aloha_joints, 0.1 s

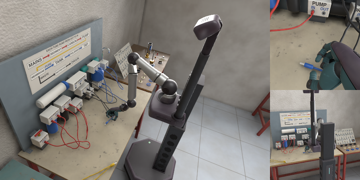R joints 16 76 26 124 -3 -56 6, 436 157 47, 9 48 -87, 98 -19 0, 13, tips 18 27 107, 18 67 108, 6 44 74, -10 40 66, -21 39 59. Torso joints 779. Base. Camera 44 1063 1161, 19 -76 -62, -93 -35 14
[0.273, 1.321, 0.453, 2.161, -0.056, -0.982, 0.100, 0.14, 0.018, 0.027, 0.107, 0.018, 0.067, 0.108, 0.006, 0.044, 0.074, -0.010, 0.040, 0.066, -0.021, 0.039, 0.059, 0.779, 0.000, 0.000, 0.000]

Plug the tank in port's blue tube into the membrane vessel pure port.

[0.192, 1.365, 0.439, 2.050, 0.004, -0.922, 0.058, 0.14, 0.018, 0.027, 0.106, 0.018, 0.067, 0.108, 0.006, 0.044, 0.075, -0.010, 0.040, 0.066, -0.021, 0.039, 0.059, 0.779, 0.000, 0.000, 0.000]
